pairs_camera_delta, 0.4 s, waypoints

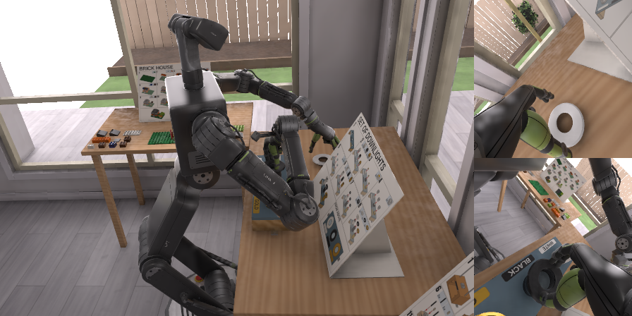R 131 15 1450, 8 85 52, -28 -48 83, 56, tips 15 13 124, 24 84 125, 6 83 125, -10 40 65, -21 39 59. L 367 -25 1675, 8 84 53, -93 -13 35, 96, tips 15 10 124, 24 -103 125, 7 -105 125, -10 -40 66, -21 -39 59. Base. Camera 1752, -8 -85 -52

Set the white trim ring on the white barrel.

R: position x=+0 y=+12 z=+7 rotation rx=-0.1 ry=+0.0 rz=+0.0 grip=+4 thumb thumb_x=+0 thumb_y=-4 thumb_z=+0 index index_x=+0 index_y=+0 index_z=+0 middle middle_x=+0 middle_y=+0 middle_z=+1 ring ring_x=+0 ring_y=+0 ring_z=+0 little little_x=+0 little_y=+0 little_z=+0 | L: position x=+0 y=+0 z=-1 thumb thumb_x=+0 thumb_y=+0 thumb_z=+0 index index_x=+0 index_y=+0 index_z=+1 middle middle_x=+0 middle_y=+0 middle_z=+0 ring ring_x=+0 ring_y=+0 ring_z=+0 little little_x=+1 little_y=+1 little_z=+0 | base forward=+0 left=+0 turn_left=+0.0
